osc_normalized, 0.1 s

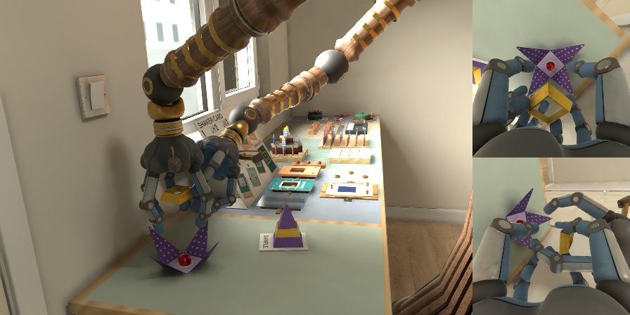R 696 390 142, 26 84 -47, 78 11 62, 74, tips 0 -47 178, 46 -1 179, -1 47 178, -44 0 178. L 710 433 118, 0 -1 -100, 30 95 -1, 96, tips 0 58 179, 57 0 179, 0 -57 179, -57 0 179. Base. Camera 355 1177 444, 27 -93 -25, -96 -26 -7

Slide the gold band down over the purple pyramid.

[-0.005, -0.023, -0.018, 0.000, 0.000, 0.000, 0.25, 0.000, 0.000, 0.000, 0.000, 0.000, 0.000, 0.000, 0.000, 0.000, 0.000, 0.000, 0.000, -0.001, -0.001, -0.016, 0.000, 0.000, 0.000, -0.31, 0.000, 0.035, 0.000, 0.037, 0.000, 0.000, 0.000, -0.031, 0.000, -0.037, 0.000, 0.000, 0.000, 0.000, 0.000]
